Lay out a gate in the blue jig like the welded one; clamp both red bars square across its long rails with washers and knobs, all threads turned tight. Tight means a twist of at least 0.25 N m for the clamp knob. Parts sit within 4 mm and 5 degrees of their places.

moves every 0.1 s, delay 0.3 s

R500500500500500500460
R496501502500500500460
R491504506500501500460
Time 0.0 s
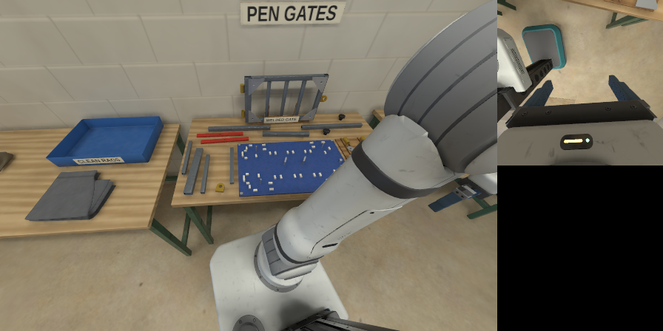C551 R632602299499600500595501530110e545518278

R480509513500501500460
R468514520500502500460
R458517527500502500460
R452519532500503500462
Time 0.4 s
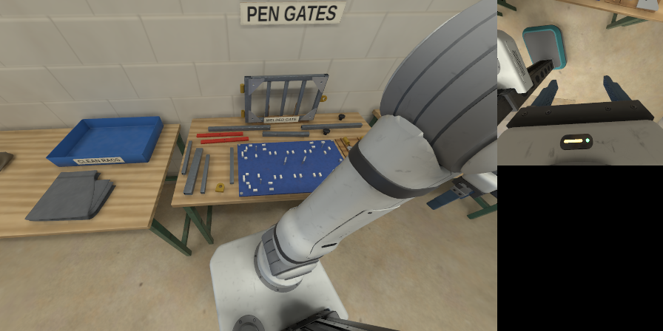C551 R628604301499600500596501530081e542517278

R450520534500503500500
R449520535501503500500
R449519535
R449517535501502501500
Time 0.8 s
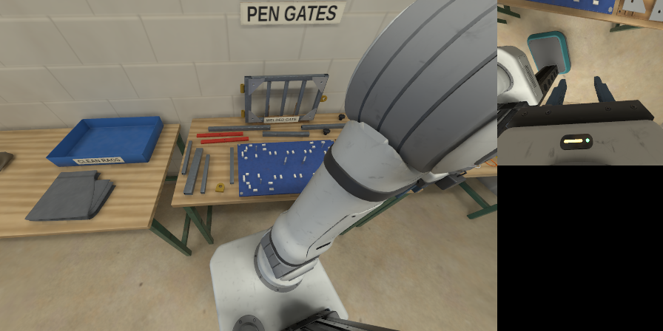C551 R609612313500600499597500526045e532516277

R448517534500502501500
R447516533501503501500
R445515532
R445515531501502501500
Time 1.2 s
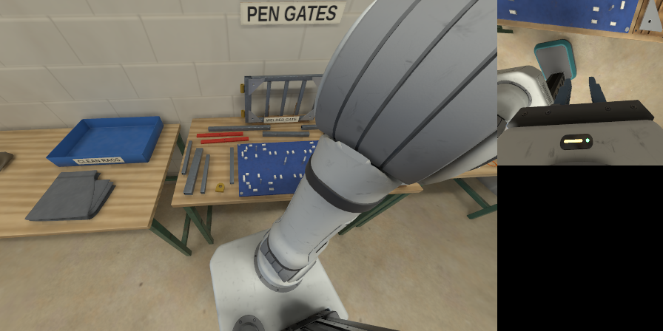C551 R588619328500600499597500523034e526515275

R444515530500502501500
R443514528500502501500
R441513526501502500500
R440514523501502501500
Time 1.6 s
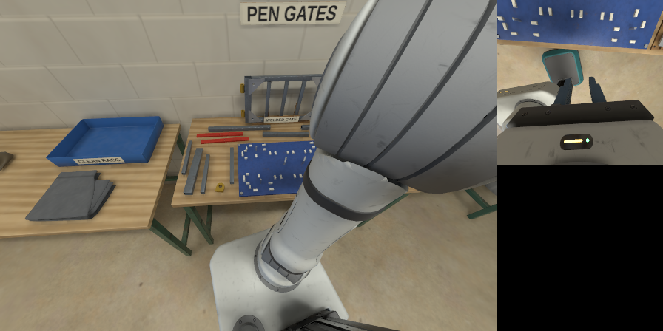C551 R566626340500600499598500520034e526515274

R439514521501502501500
R439514520
R438514517500502501500
R438514515
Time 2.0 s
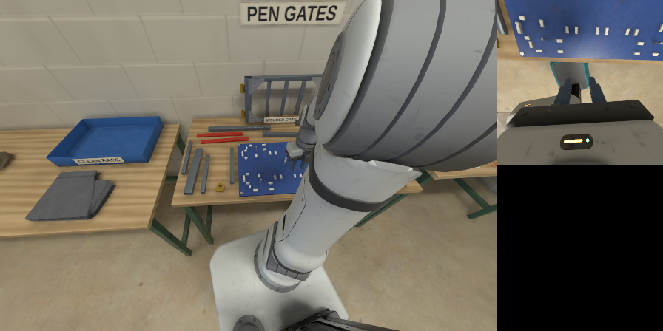C551 R541632350501600500599500517034e526516278

R438514513500502501500
R437515511501502501500
R437516509501502501500
R437517509500502502500
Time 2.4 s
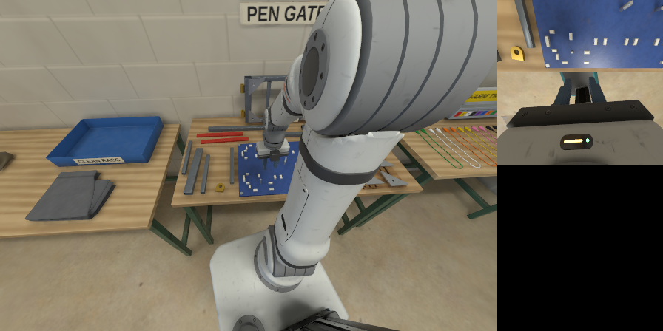C551 R519637355501600499599499515034e525516285

R437517508500503502500
R437518507500503501500
R437519506500503501500
R437520506500502501500
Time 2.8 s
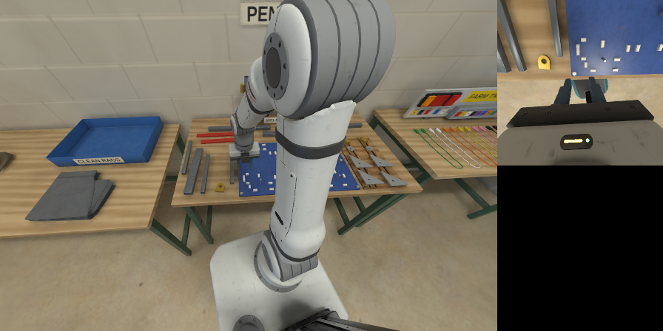C551 R494644359500600500599500511034e518518296

R438521506500502501500
R439523506500503501500
R445525506500503501500
R454526506500502501500
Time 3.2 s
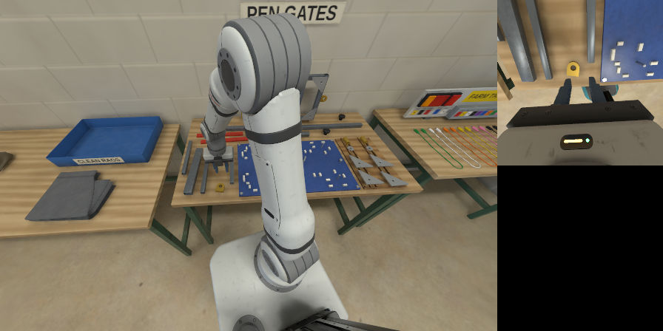C551 R468651361501600500600499508034e505523307

R468522505500502501500
R482517504
R493510502
hold
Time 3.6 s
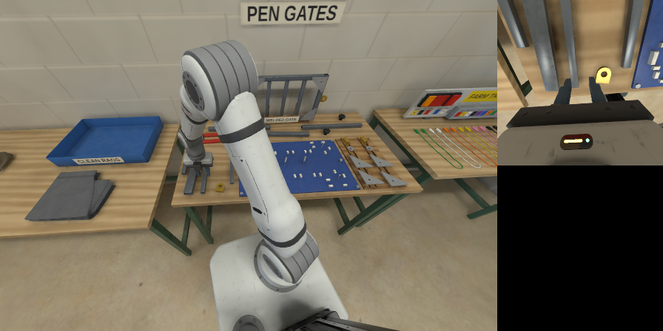C551 R447663363501600499600499504034e487534317

hold
hold
hold
hold
R500500500
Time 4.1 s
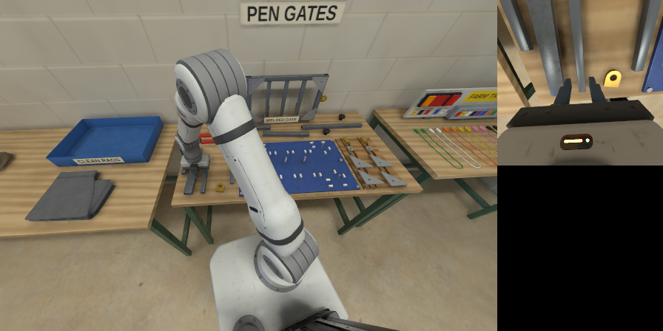C551 R445665364500600499600500503034e485536319

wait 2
R500500505
R500500511
R500502521
R499506529
R499515533
R499524531500500499500
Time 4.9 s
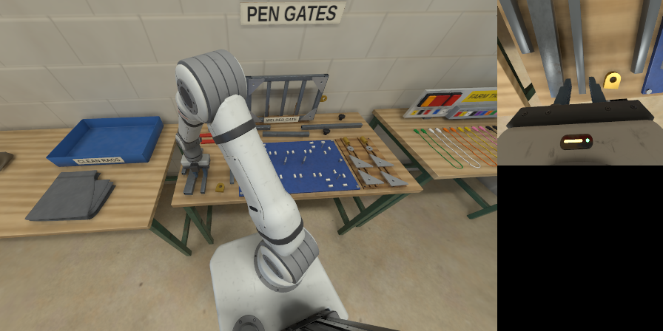C551 R445665366500600500600500503034e485536320

R500529520
R500528508
R500520501
R500512500
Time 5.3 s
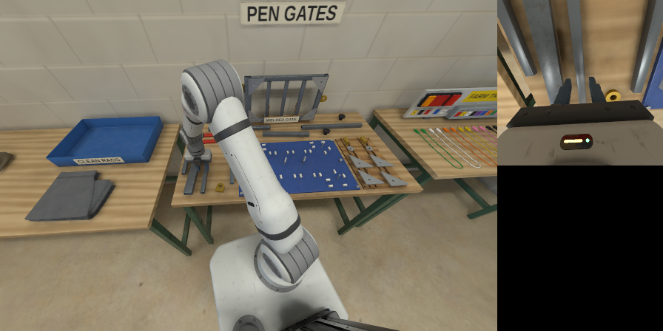C551 R444673379501600499600499503034e482546331

R500505500
hold
hold
R500499499500500500467
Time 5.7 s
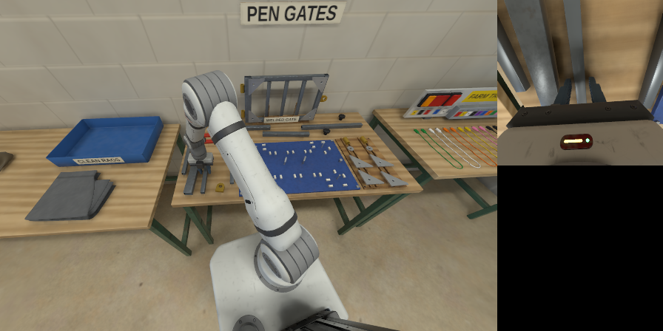C551 R444680380501600499600499503034e480549334

R500500500
hold
hold
hold
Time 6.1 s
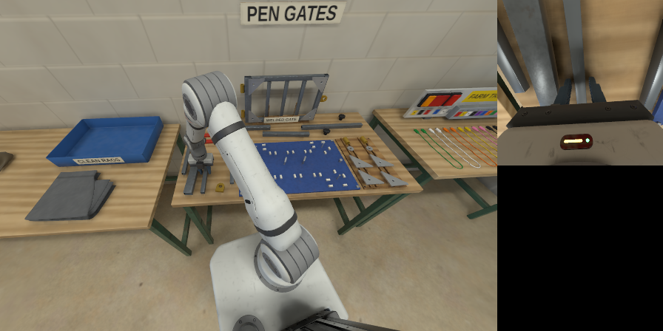C551 R444681380501600499600499503029e480550334

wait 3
R500492500
R502482500
R507466501
R516455501
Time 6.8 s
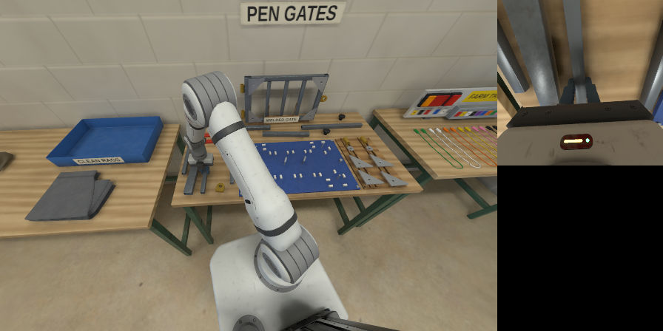C551 R444680380501600499600499503020e480549333

R532455504
R549465507
R560481509500499500500
R565492509
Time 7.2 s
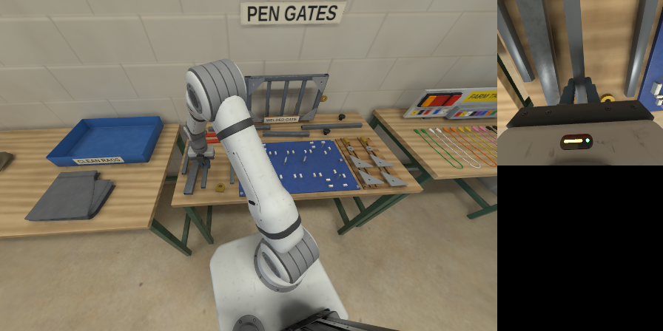C551 R451664381500600500600500503020e489539327

R566498509
R567499510
R567500510
R566500509
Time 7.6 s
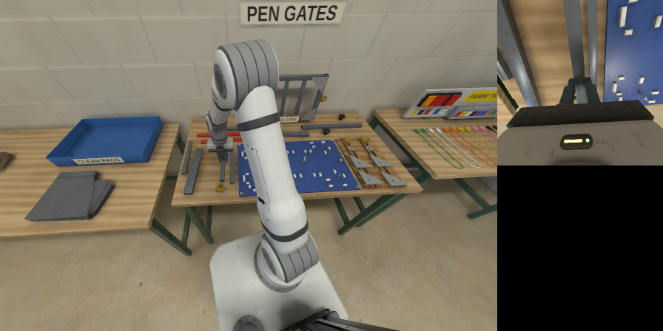C551 R473659384500600499600500504020e499534326

R566500509500499499500
R567500509
R567500510
R565502510
